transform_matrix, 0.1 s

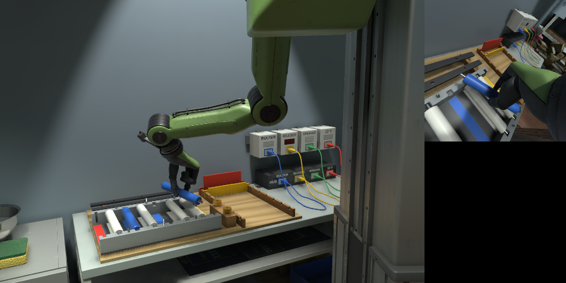R 297 -425 106, 11 -1 -99, -68 -73 -7, 10, tips 15 29 124, 15 63 125, 6 45 63, -10 42 56. Base. Camera 182 591 437, 2 -98 -18, -100 -1 -3
matrix: 0.726 -0.679 0.114 0.297 -0.682 -0.731 -0.012 -0.425 0.092 -0.069 -0.993 0.106; gripper: 0.010; thumb: 0.015 0.029 0.124; index: 0.015 0.063 0.125; middle: 0.006 0.045 0.063; ring: -0.010 0.042 0.056
base: 0.000 0.000 0.000

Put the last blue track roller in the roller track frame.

matrix: 0.612 -0.787 0.079 0.317 -0.788 -0.615 -0.012 -0.413 0.058 -0.055 -0.997 0.100; gripper: 0.000; thumb: 0.017 0.044 0.120; index: 0.017 0.049 0.121
